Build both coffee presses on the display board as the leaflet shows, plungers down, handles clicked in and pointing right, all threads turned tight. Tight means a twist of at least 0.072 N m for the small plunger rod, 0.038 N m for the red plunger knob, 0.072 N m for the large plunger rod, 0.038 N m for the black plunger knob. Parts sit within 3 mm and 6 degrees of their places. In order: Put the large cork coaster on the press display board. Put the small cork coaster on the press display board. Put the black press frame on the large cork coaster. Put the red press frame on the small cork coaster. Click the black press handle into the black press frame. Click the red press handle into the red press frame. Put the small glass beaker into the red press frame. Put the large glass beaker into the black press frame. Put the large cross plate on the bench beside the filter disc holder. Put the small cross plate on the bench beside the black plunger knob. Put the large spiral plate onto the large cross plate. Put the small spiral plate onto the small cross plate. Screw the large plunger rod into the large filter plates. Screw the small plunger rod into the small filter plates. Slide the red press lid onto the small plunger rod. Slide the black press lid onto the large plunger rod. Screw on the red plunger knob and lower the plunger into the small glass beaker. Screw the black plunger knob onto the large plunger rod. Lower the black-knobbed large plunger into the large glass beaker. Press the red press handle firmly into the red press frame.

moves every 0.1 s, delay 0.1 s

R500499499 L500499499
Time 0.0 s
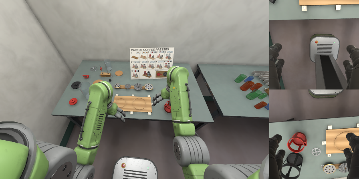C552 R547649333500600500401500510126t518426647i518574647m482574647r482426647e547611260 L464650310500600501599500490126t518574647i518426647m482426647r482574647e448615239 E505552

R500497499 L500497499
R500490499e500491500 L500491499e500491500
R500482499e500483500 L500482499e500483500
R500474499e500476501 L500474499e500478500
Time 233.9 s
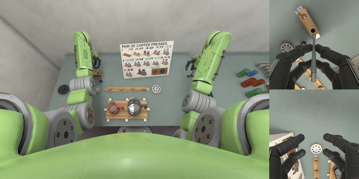C566 R591649342500600500499500400037t518473646i518527646m482527646r482473646e561603273 L423672374500600501557500582001t518507647i518491647m482494645r482506645e437614297 E500566

L553502481499523500500
L553502481500523499500
L552502481500523499500
L552502481500522499500
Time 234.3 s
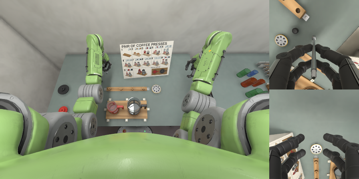C566 R591649342500600500499500400037t518473646i518527646m482527646r482473646e560603273 L444672367500600500580500560001t518507647i518491647m482494645r482506645e446618289 E500566

L553502481499522500500
L553502482500523500500
L552503482500523499500
L552502481500523499500
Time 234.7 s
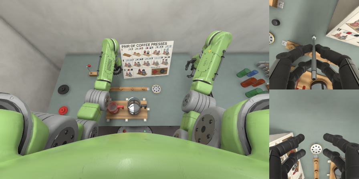C566 R591649342500600500499500400037t518473646i518527646m482527646r482473646e560603273 L466673359499600500595501531001t518507647i518491647m482494645r482506645e454621283 E500566

L552501481499522499500
L552502481499522499500
L552502482500523499500
L552502482500523499500
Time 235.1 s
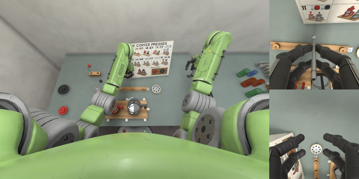C566 R591649342500600500499500400037t518473646i518527646m482527646r482473646e560603273 L487674352500600500600500500001t518507647i518491647m482494645r482506645e461621280 E500566

L552502482500522499500
L551502481500522499500
L551502481500522499500
L551501481500522499500
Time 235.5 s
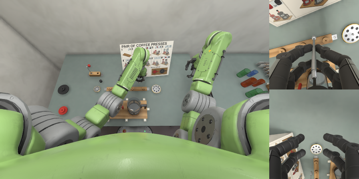C566 R591649342500600500499500400037t518473646i518527646m482527646r482473646e560603273 L509675345500600500595500468001t518507647i518491647m482494645r482506645e469620279 E500566

L552501482501523499500
L550502482501522499500
L543504484500519499500
L534504487500515499500
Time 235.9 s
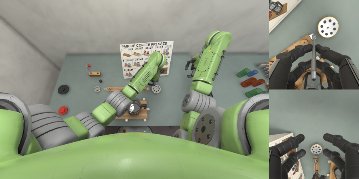C566 R591649342500600500499500400037t518473646i518527646m482527646r482473646e560603273 L530676337500600500580500440001t518507647i518491647m482494645r482506645e479618279 E500566

L519503492500508499500
L506501497500503499500
hold
hold
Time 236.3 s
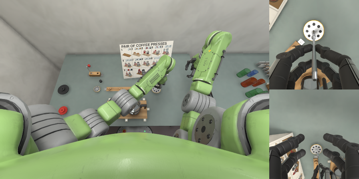C566 R591649342500600500499500400037t518473646i518527646m482527646r482473646e560603273 L540678334500600500570500429001t518507647i518491647m482494645r482506645e484616279 E500566

hold
hold
L502504502
L505508506
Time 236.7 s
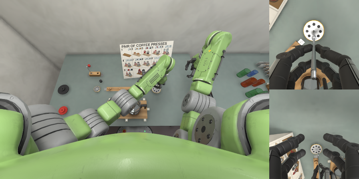C566 R591649342500600500499500400037t518473646i518527646m482527646r482473646e560603273 L540678334500600500570499429001t518507647i518491647m482494645r482506645e485616279 E500566

L504511506
L502510503501500499500
L499506500
hold
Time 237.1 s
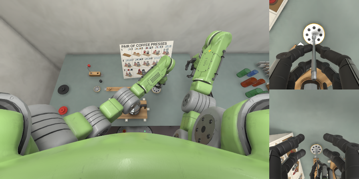C566 R591649342500600500499500400037t518473646i518527646m482527646r482473646e560603273 L542682336500600500570500429001t518507647i518491647m482494645r482506645e486615281 E500566

hold
hold
L500500499500500500500
L501501499499500501500
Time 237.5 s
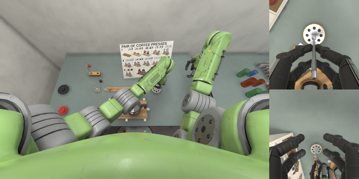C566 R591649342500600500499500400037t518473646i518527646m482527646r482473646e560603273 L542683336501600500570500429001t518507647i518491647m482494645r482506645e486616281 E500566

L500503499
L499505499
hold
L499500499
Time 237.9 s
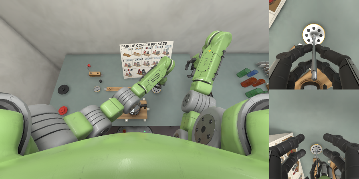C566 R591649342500600500499500400037t518473646i518527646m482527646r482473646e560603273 L542684336500600499570500429001t518507647i518491647m482494645r482506645e487615282 E500566

hold
hold
L499501499
L499504499t500493497i500509496m500507497r500493497
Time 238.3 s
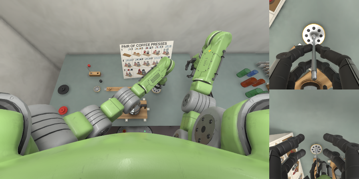C566 R591649342500600500499500400037t518473646i518527646m482527646r482473646e560603273 L542685336500600499570500429001t518507647i518491647m482494645r482506645e487615282 E500566

Lt500498499i500503499m500502499r500498499
Lt500501500i500499500m500499500r500501500
Lt500501500i500499500m500499500r500501500
Lt500502500i500498500m500498500r500502500
Lt500502500i500498500m500498500r500502500
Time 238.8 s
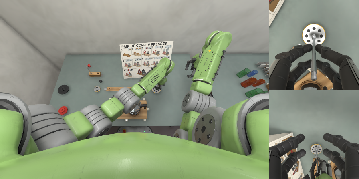C566 R591649342500600500499500400037t518473646i518527646m482527646r482473646e560603273 L542686336500600499570500429005t518509647i518488647m482492646r482508646e487615282 E500566

Lt500506500i500495500m500494500r500506500
Lt500509500i500493500m500491501r500509501
Lm500491501r500509501
hold
hold
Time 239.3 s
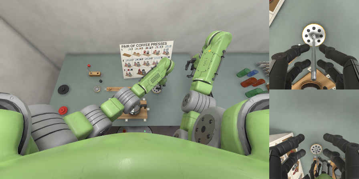C566 R591649342500600500499500400037t518473646i518527646m482527646r482473646e560603273 L542686336500600499570500429020t518518647i518482647m482484646r482516646e487615282 E500566

hold
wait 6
L499497499
L499491499
L499483499
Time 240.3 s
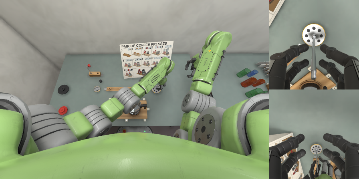C566 R591649342500600500499500400037t518473646i518527646m482527646r482473646e560603273 L542685336500600499570500429022t518519647i518481647m482481647r482519647e487615282 E500566

L499470499
L498458499
L496451500500499500500
L492453501500498501500
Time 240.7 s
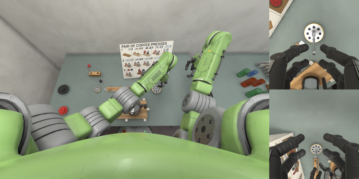C566 R591649342500600500499500400037t518473646i518527646m482527646r482473646e560603273 L542672336501600500570499429022t518519647i518481647m482481647r482519647e487613281 E500566

L483468503500496501500
L473485506500493501500
L458498510499489500500
L445502513499486500500
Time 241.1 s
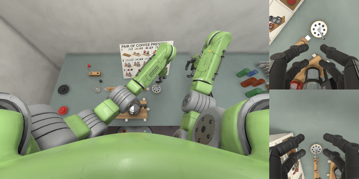C566 R591649342499600500499500400037t518473646i518527646m482527646r482473646e560603273 L534661338500600500575500434022t518519647i518481647m482481647r482519647e483610281 E500566

L437505515500484500500
L436505515500484501500
L437505515500484501500
L437505516500483501500
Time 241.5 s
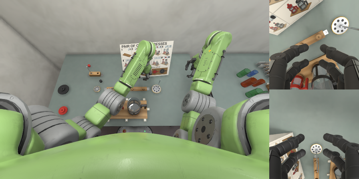C566 R591649342500600500499500400037t518473646i518527646m482527646r482473646e560603273 L509663345501600500588499453022t518519647i518481647m482481647r482519647e471614280 E500566

L437506516500483501500
L437505516500483501500
L436505515500483501500
L436505515500484501500
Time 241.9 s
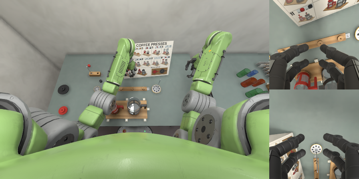C566 R591649342499600500499500400037t518473646i518527646m482527646r482473646e560603273 L484665352500600500597499475022t518519647i518481647m482481647r482519647e461617280 E500566

L436505516500484501500
L437504516500484500500
L438505515501483500500
L438505515501483501500
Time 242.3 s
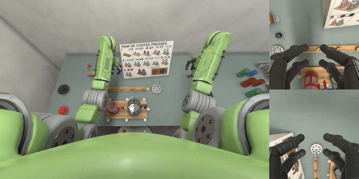C566 R591649342500600500499500400037t518473646i518527646m482527646r482473646e560603273 L458668359501600499600499498022t518519647i518481647m482481647r482519647e452617283 E500566

L437505515500484501500
L437504516500484501500
L438505516500484501500
L438505515501483501500
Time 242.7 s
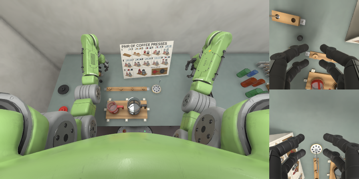C566 R591649342500600500499500400037t518473646i518527646m482527646r482473646e561603273 L432670366501600499598500522022t518519647i518481647m482481647r482519647e443616289 E500566

L438504515501483501500
L439504515501484501500
L449504513501487501500
L462505509501490501500
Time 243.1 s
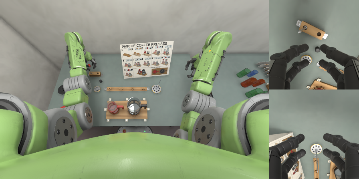C566 R591649342500600500499500400037t518473646i518527646m482527646r482473646e561603273 L407672372500600499590500544022t518519647i518481647m482481647r482519647e431611298 E500566

L481503504
hold
hold
hold
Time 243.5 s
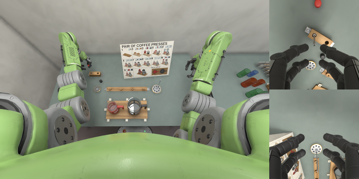C566 R591649342500600500499500400037t518473646i518527646m482527646r482473646e561603273 L400674374500600500587500549022t518519647i518481647m482481647r482519647e426608301 E500566

L501499499
hold
L500500500500495500500
L501502499500487500500
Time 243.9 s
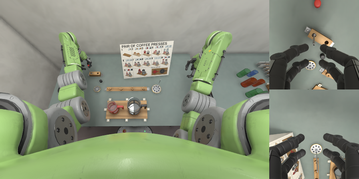C566 R591649342500600500499500400037t518473646i518527646m482527646r482473646e561603273 L400674375500600500587500550022t518519647i518481647m482481647r482519647e426608302 E500566

L503505499500483500500
L504507499500482500500
L503513499501487500500
L501522499501493500500
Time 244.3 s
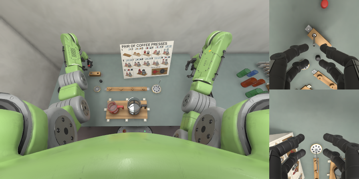C566 R591649342500600500499500400037t518473646i518527646m482527646r482473646e561603273 L401676375500600500573500568022t518519647i518481647m482481647r482519647e427609302 E500566

L500531499
L500533499
L500530498
L500521498
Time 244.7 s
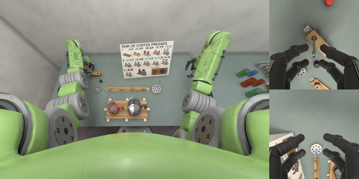C566 R591649342500600500499500400037t518473646i518527646m482527646r482473646e561603273 L401689375500600500571500571022t518519647i518481647m482481647r482519647e426610303 E500566

L500511498
L500504499
hold
hold
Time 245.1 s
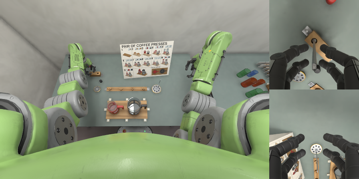C566 R591649342500600500499500400037t518473646i518527646m482527646r482473646e561603273 L401694375500600500571500571022t518519647i518481647m482481647r482519647e426610304 E500566

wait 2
L501499498
Lt500497500i500504500m500503500r500497500
Lt500494500i500506500m500505500r500495500
L501498498i500506500m500505500r500495500
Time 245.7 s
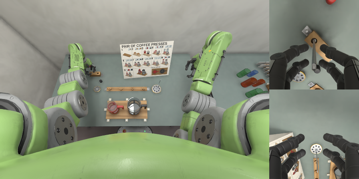C566 R591649342500600500499500400037t518473646i518527646m482527646r482473646e561603273 L401694375500600500571500571021t518518647i518482647m482482647r482518647e426611304 E500566

Lt500494500i500506500m500505500r500495500
Lt500494500i500506500m500505500r500495500
Lt500494500i500506500m500505500r500495500
Lt500494500i500506500m500505500r500494500
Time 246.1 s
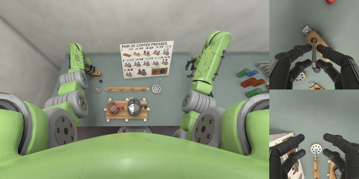C566 R591649342500600500499500400037t518473646i518527646m482527646r482473646e561603273 L401694375500600500571500571006t518510647i518489647m482488647r482512647e426611304 E500566

Lt500500499i500501499m500505500r500494500
Lt500497498i500504498m500501499r500498499
Lt500494497i500510496m500505497r500495497
Lt500490496i500514494m500510495r500491495
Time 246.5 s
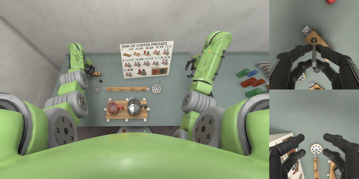C566 R591649342500600500499500400037t518473646i518527646m482527646r482473646e561603273 L401694375500600500571500571003t518509647i518490647m482492647r482507647e426611304 E500566

Lt500490496i500515494m500511495r500490495
Li500514494
Lm500509496
hold
hold
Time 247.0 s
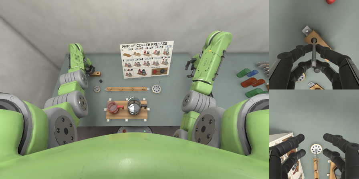C566 R591649342500600500499500400037t518473646i518527646m482527646r482473646e561603273 L401694375500600500571500571000t518508647i518492647m482494645r482506646e426611304 E500566

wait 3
L501498498
hold
hold
L500499498
